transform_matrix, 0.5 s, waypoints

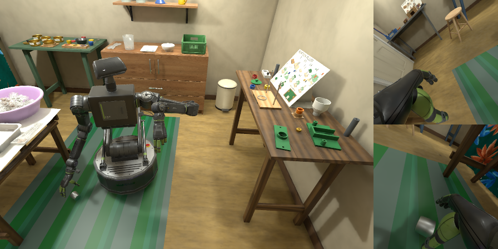R 187 -421 104, 11 16 -98, 71 -71 -4, 96, tips 15 -12 123, 21 106 124, 4 106 125, -13 107 121, -28 104 102. L 395 263 671, 0 1 -100, -100 8 0, 79, tips 15 1 124, 24 -94 125, 7 -94 125, -10 -40 66, -22 -39 59. Base. Camera 1279 240 1476, -79 17 -60, 19 98 3
right matrix: 0.700 0.706 0.112 0.187 0.688 -0.708 0.161 -0.421 0.193 -0.036 -0.981 0.104; gripper: 0.096; thumb: 0.015 -0.012 0.123; index: 0.021 0.106 0.124; middle: 0.004 0.106 0.125; ring: -0.013 0.107 0.121; little: -0.028 0.104 0.102
left matrix: -0.080 -0.997 0.001 0.395 -0.997 0.080 0.008 0.263 -0.008 0.000 -1.000 0.671; gripper: 0.079; thumb: 0.015 0.001 0.124; index: 0.024 -0.094 0.125; middle: 0.007 -0.094 0.125; ring: -0.010 -0.040 0.066; little: -0.022 -0.039 0.059
base: 0.000 0.000 0.000

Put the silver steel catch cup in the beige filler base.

right matrix: 0.686 0.718 0.118 0.187 0.701 -0.695 0.159 -0.420 0.196 -0.026 -0.980 0.089; gripper: 0.082; thumb: 0.015 -0.001 0.124; index: 0.021 0.097 0.125; middle: 0.004 0.094 0.125; ring: -0.013 0.094 0.121; little: -0.028 0.095 0.107
left matrix: -0.081 -0.997 0.001 0.395 -0.997 0.081 0.008 0.263 -0.008 0.000 -1.000 0.671; thumb: 0.015 0.000 0.124; index: 0.024 -0.093 0.125; middle: 0.006 -0.094 0.125; ring: -0.010 -0.040 0.065; little: -0.021 -0.040 0.060
